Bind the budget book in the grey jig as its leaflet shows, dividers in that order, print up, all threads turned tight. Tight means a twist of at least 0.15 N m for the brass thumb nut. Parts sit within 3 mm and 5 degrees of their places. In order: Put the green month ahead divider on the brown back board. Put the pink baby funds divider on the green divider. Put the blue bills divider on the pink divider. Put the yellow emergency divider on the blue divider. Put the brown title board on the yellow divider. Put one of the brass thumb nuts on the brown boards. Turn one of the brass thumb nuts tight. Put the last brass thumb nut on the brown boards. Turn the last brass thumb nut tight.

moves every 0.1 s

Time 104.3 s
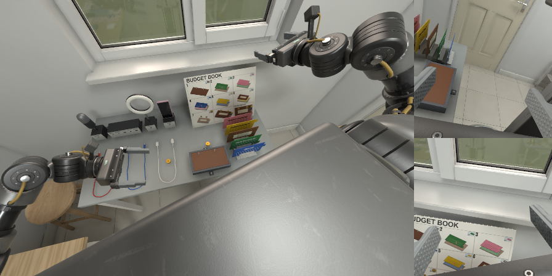C560 R555571386466531589586472543110e635571313 L449621290596525512516485402110e367609221

hold
B495500500
B483500500
B467500500
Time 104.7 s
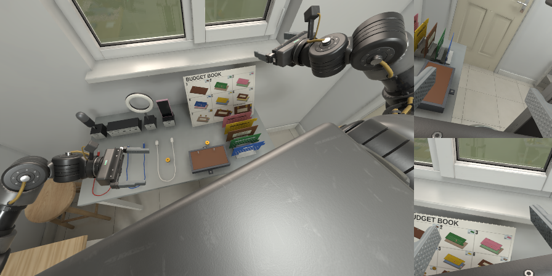C560 R555571386466532588586472543110e636571312 L449621289596524512516485402110e368609220

B453500500
B444500500
B443500501
B449500501
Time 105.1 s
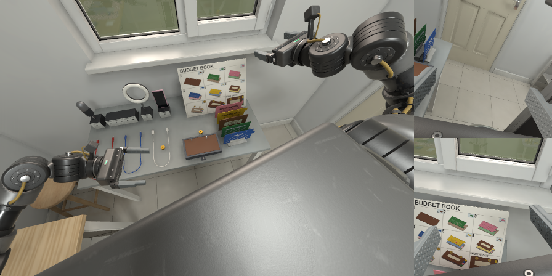C560 R555570387466531589586472543110e633571316 L448620290596525512516486402110e365609224

B461500500
B477500500
hold
hold
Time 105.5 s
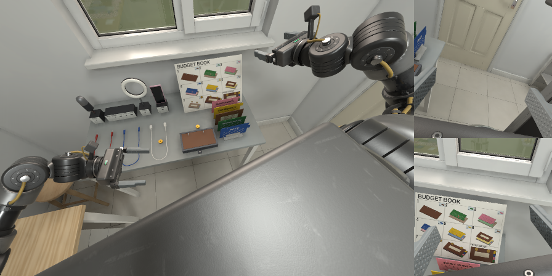C560 R555570386466531589586472543110e635571313 L448620290596525512516486402110e367609221

hold
hold
hold
hold
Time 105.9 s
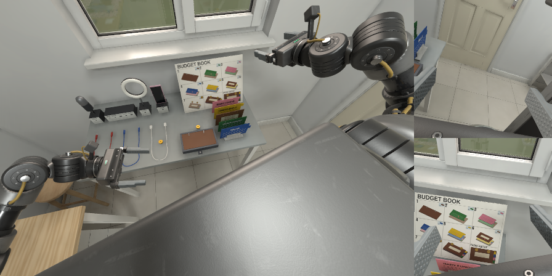C560 R555571386466531589586472543110e635571313 L449620290596525512516485402110e367609221

hold
hold
hold
R500504500e500505500 L500504500e500505500
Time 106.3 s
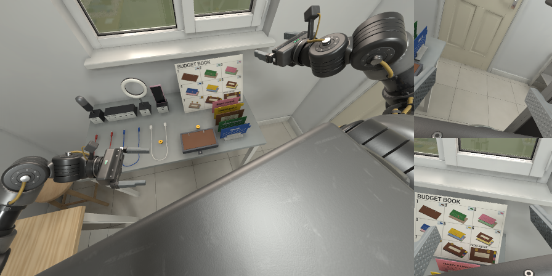C560 R555571386466531588586472543110e635571312 L449621290596525512516485402110e367609220

R500512499e500512500 L500512499e500513500
R500521499e500521500 L500521499e500521500
R500525500e500524500 L500525500e500524500
R500522501e500522500 L500522501e500523500
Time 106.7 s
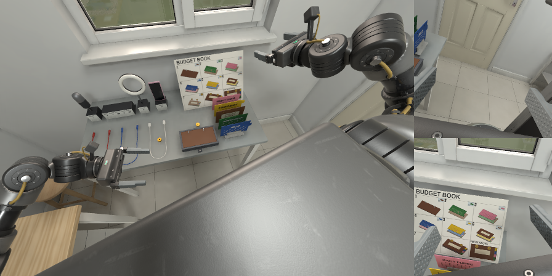C560 R555571386466531588586472543110e635570312 L449621290596525512516485402110e367608220

R500515500e500515500 L500515500e500516500
hold
hold
hold
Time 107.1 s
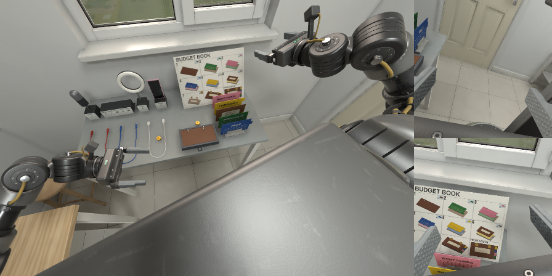C560 R555571386466531589586472543110e635571313 L449621290596525512516485402110e367609221

hold
hold
R498514500497496496460
R496531500493492491460
R493551500488485485460
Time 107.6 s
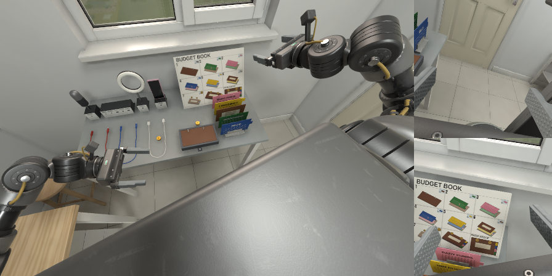C560 R554576386463536586582469548104e635574312 L449621290596525512516485402110e367609221

R490563499484481481460
R487571497483476480460
R486572494482474480460
R487569492483474483460e491494518
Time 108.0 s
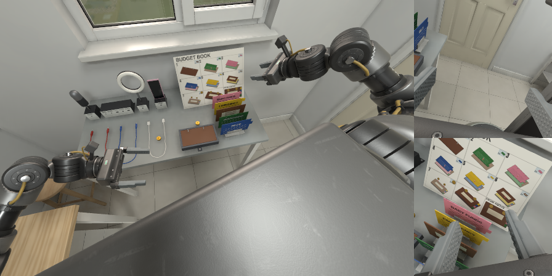C560 R550598386455559567560464571054e634573314 L449621290596525512516485402110e367609220

R489563491484474484471e482508524
R487564490484473485500e472524529
R485566490483471484500e464520537
R485566489482470484500e459516540
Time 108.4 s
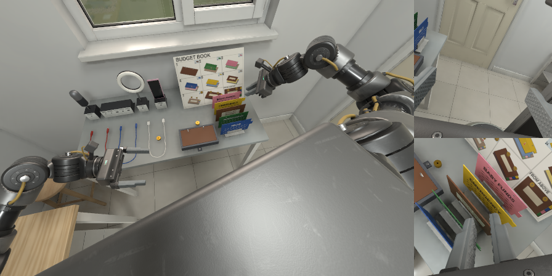C560 R545625382453582532519475595018e625578324 L449620290596525512516485402110e367609221

R485562488481468486500e454512542
R487551488483471489500e455506539
R490538490486475492500e460502532
R494522494491484495500e473498521
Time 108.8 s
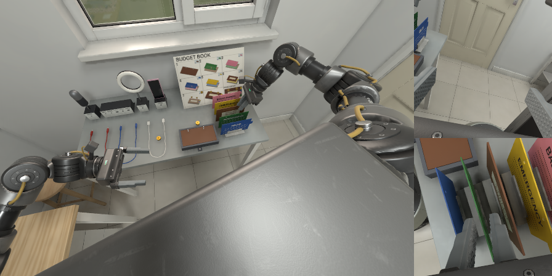C560 R540644378460592499483494598018e609581338 L449621290596525512516485402110e367609220

hold
R500502499
R501500499500500500500
hold
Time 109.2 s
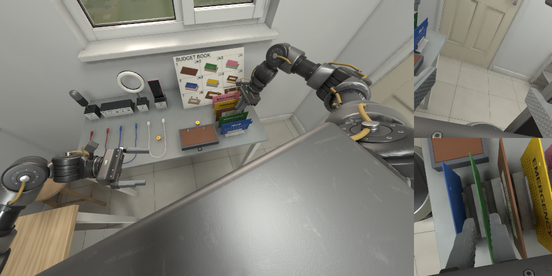C560 R539648377463592489473500596018e605580341 L449620290596525512516485402110e367609221

hold
L500500501
L501499503
L504496508499499500500e499497508
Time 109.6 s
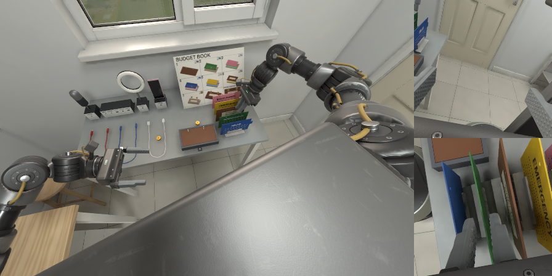C560 R539648377463592489473500596018e605580341 L449620290596525512516485402110e367609221

L508492516498498500500e499494514
L513487525497496500500e498490522
L517483533497495499500e499487529
L520478539496494499500e499482534
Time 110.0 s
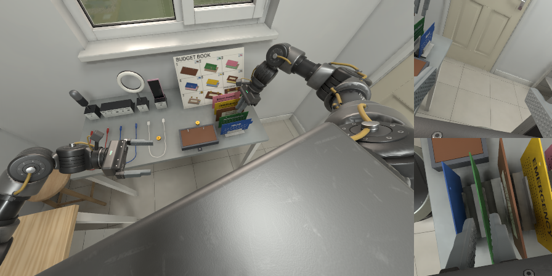C560 R539648377463592489473500596018e605580341 L453616299596525515520482404110e367606229

L523474543495493499500e500477540
L526469547494492499500e500471544
L528466548493491498500e501466546
L530463548492491498500e502459547
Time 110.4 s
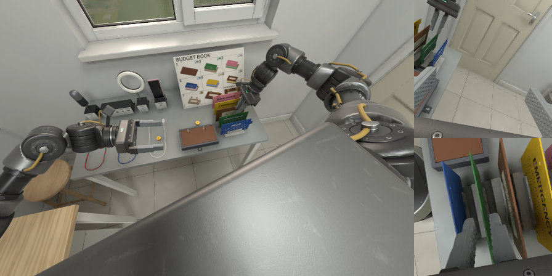C560 R539648377463592489473500596018e605580341 L461607313595524521527476407110e367596245

L530462546491490497500e504453547
L529462544491490497500e505448544
L527461541492489497500e507444541
L525462538492489497500e509440537
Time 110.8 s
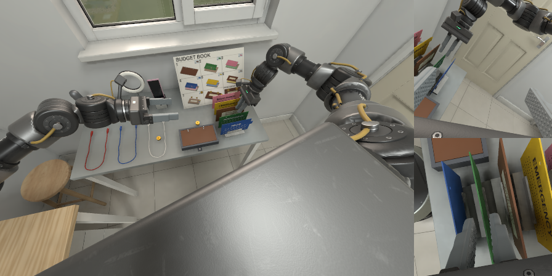C560 R539648377463592489473500596018e605580341 L472593331593524529537464414110e369577262

L521463533493489497500e511441531
L517465530493490497500e511442524
Re500500500 L513467527494490497500e513445521
Re500501500 L510471523495491497500e513449516
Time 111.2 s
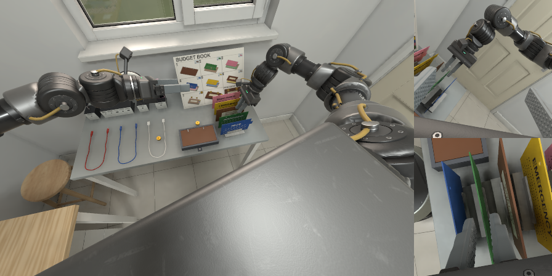C560 R539648377463592489473500596018e605580341 L479580343589524539546455424110e373555272

L507474519496492497500e512456511
L504478515497493497500e512461508
L503482511498495497500e510468505
L501487508499496498500e507478503
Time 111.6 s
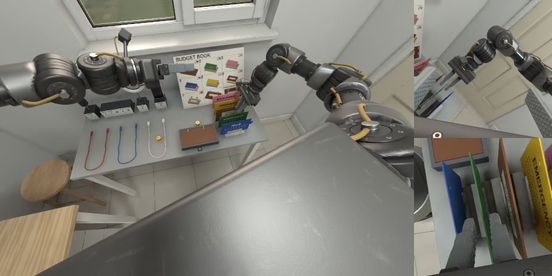C560 R539648377463592489473500596018e605580341 L482570350585523547551449431110e377540276

L501492505e505487502
L500497502
hold
hold
hold
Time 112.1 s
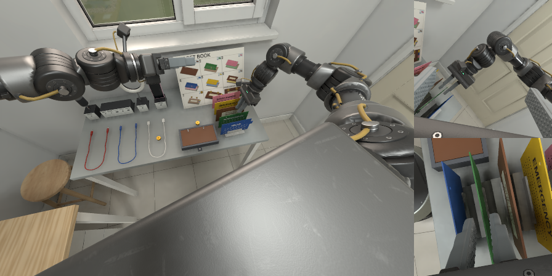C560 R539648377463592489473500596018e605580341 L482567352585522549552448433110e379536276

hold
R498506499e500498500 L503513502500498496460
R496513498e499498501 L506528504500496492460
R493521498e498500501 L511547507500494487460
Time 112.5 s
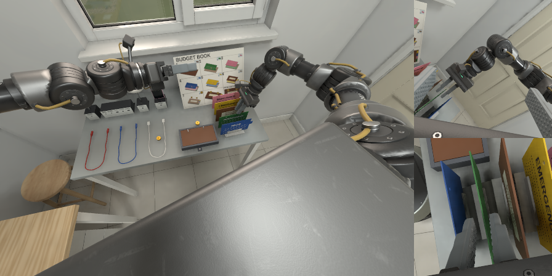C560 R538651377463592489473500596018e605580341 L484574353584517551551445434103e379542278

R491525498e496503501 L513557509501493484500
R492523497501501500500e497503501 L516564508501493481460
R495516498e498502501 L516564506502492479460
L517564504502492478460
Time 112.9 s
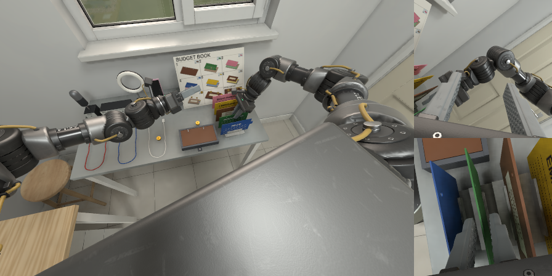C560 R536659376463593490473500596018e604581341 L489594356582498558543435437053e386574279

L516563503502492478465
L516562504502493477500
R500500500 L516563504503493477500
L515560505503493478500
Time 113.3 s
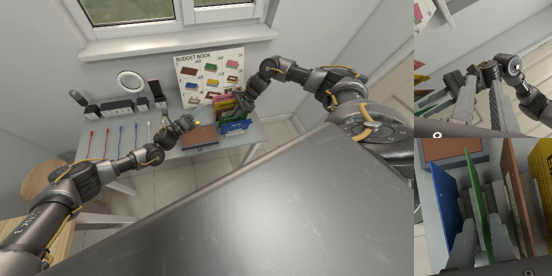C560 R536659376463593490473499596018e604581342 L496621358570471565527426438018e406608272

L513554504502493480500
L509537502501495486500
L504518500
hold
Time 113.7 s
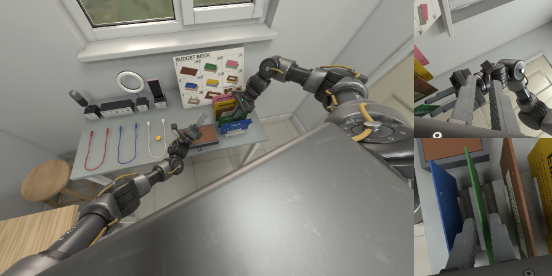C560 R535659376463592490473499596018e603581342 L498633359561459568518424438018e430624264

hold
hold
hold
hold
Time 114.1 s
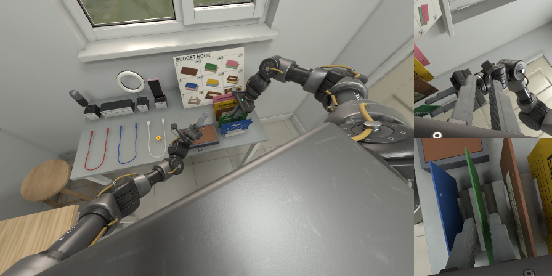C560 R536659376463592490473499596018e604581342 L498633359561459568518424438018e431624264

L501499500
hold
hold
R500500500500500500482
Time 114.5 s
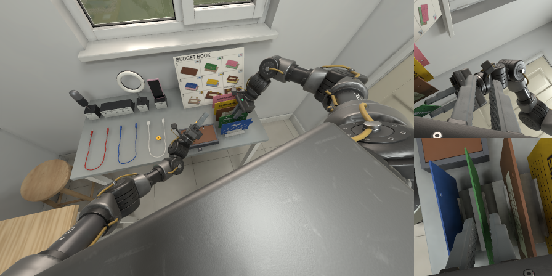C560 R536659376463592490473499596018e604581342 L499633359561460568518424438018e431624264

hold
hold
hold
R499496500
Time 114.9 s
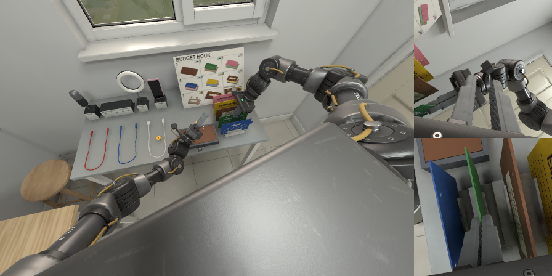C560 R536659376463592490473500596001e604581342 L499633359561460568518424438018e431624265

R500490500
R499479500499500501500e504484503
R498468501497502502500e505475505
R494458502492505507500e504472507
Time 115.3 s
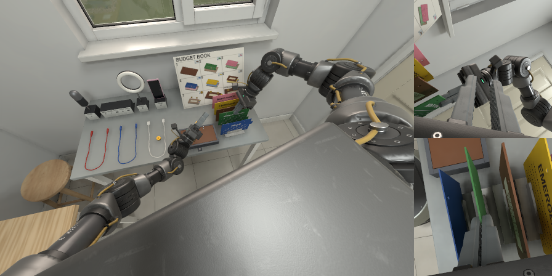C560 R535652376462592489474501597001e605576343 L499633359561460568518424438018e431624264

R489453505483509513500e500476506
R485451508476513519500e495481509
R482451510472515522500e492485509
R482456508471514522500e489491508
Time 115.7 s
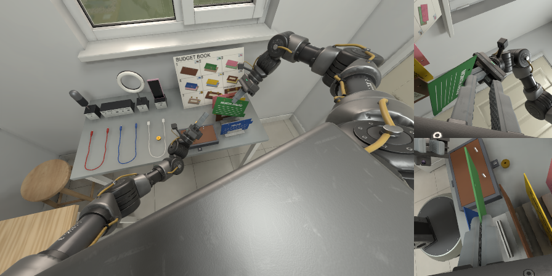C560 R529632379438573471488527596001e604568346 L499633359561460568518424438018e431624264

R485466502469513521500e488497508
R488480495467511520500e486506507
R492496487466508519500e483515506
R494506483468506518500e484522503
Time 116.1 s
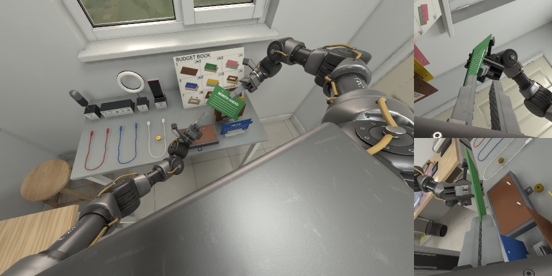C560 R526626377419540456488562578001e599569348 L499633359561460568518424438018e431624265

R494511480472504515500e487526500
R491512479480503510500
R487512479489501505500 L500499499
R484510480
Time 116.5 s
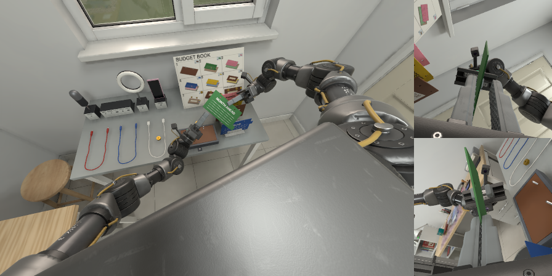C560 R523630370414519452483577562001e596579347 L499633359561460568518423438018e431624264

R486508485
R491506490
hold
hold
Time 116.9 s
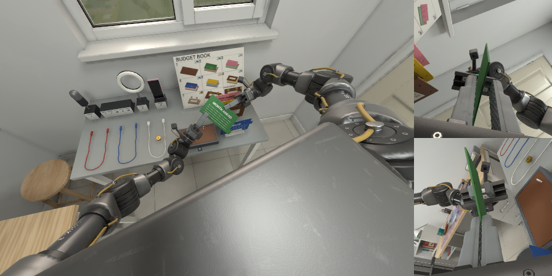C560 R519633366414519452482577561001e597584344 L499633359561460568518424438018e431624265

hold
L500500500500500499482
L499501500
hold
hold
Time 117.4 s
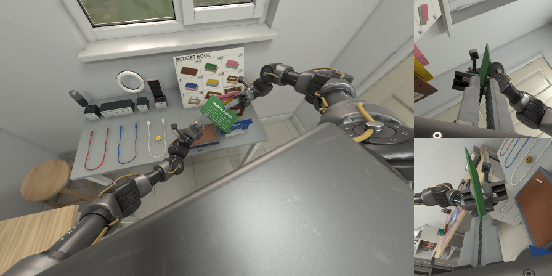C560 R519632366414519452482577562001e597584344 L499633359561459568518423438010e432624264

L500500500
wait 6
L499500500
hold
hold
R500500499500500501521
